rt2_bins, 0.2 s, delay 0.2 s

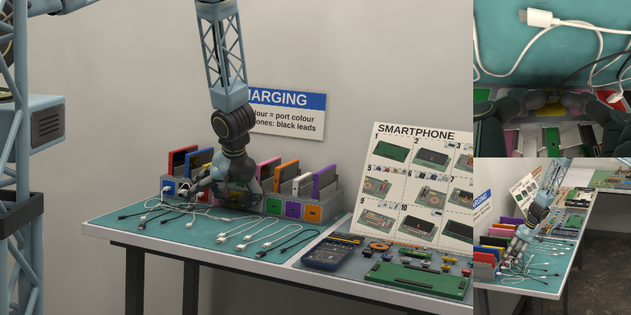R 765 -361 27, 49 1 -87, 20 97 12, 18, tips 0 -20 157, 30 125 157, 0 21 160, -30 126 156. Camera -939 -542 495, 97 10 -20, 12 -99 5

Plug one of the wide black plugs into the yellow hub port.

0 124 130 128 128 128 128 218 128 128 128 128 128 128 128 128 128 128 127 128
